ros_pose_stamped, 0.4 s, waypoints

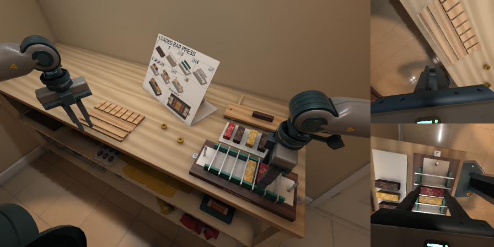R 456 -140 72, 0 3 -100, -98 18 0, 80. L 430 491 125, 0 0 -100, 80 -59 0, 20. Base. Camera 132 25 562, 67 20 -72, 29 -96 0
right_pose: {position: {x: 0.4556, y: -0.1397, z: 0.0717}, orientation: {x: -0.640, y: 0.768, z: 0.011, w: 0.009}}
right_gripper: {position: 0.0799}
left_pose: {position: {x: 0.4298, y: 0.4908, z: 0.1246}, orientation: {x: 0.893, y: 0.450, z: 0.001, w: 0.001}}
left_gripper: {position: 0.0197}
base: {forward: 0.0000, left: 0.0000, turn_left: 0.000}

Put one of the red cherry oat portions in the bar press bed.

right_pose: {position: {x: 0.4551, y: -0.1386, z: 0.0682}, orientation: {x: -0.640, y: 0.768, z: -0.003, w: -0.005}}
right_gripper: {position: 0.0774}
left_pose: {position: {x: 0.4293, y: 0.4904, z: 0.1253}, orientation: {x: 0.893, y: 0.450, z: 0.001, w: 0.001}}
base: {forward: -0.0001, left: -0.0001, turn_left: 0.000}
